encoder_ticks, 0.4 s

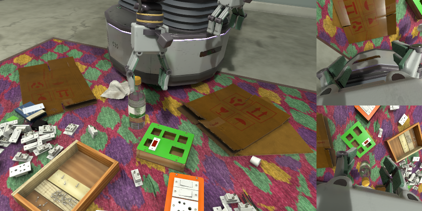R joints -12 35 -12 92 23 -67 39, 407 -416 230, 13 -12 -98, -41 -91 5, 73. L joints 15 13 -62 92 19 -88 61, 349 -34 286, 0 0 -100, 0 -100 0, 112. Torso joints 16. Camera 799 -706 533, -60 51 -61, 62 79 5
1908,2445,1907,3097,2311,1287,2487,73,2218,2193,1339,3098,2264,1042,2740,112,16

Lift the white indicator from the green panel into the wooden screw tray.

1986,2338,1911,2960,2150,1348,2668,49,2218,2192,1340,3097,2264,1042,2740,112,16
